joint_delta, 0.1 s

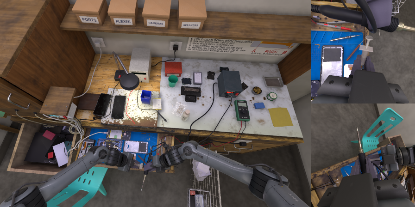R joints 16 27 -67 85 -44 -10 -61, 232 34 858, -18 69 -70, 27 72 64, 20. L joints 21 33 -71 74 -45 -11 -6, 261 106 781, -18 -47 -87, -94 34 0, 16. Torso joints 638. Base. Head -6 66. Camera 219 -6 1748, 41 -4 -91, -10 -99 0

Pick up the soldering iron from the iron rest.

R500500500500500501500480 L500500500500500500500493 B500500500 E501500
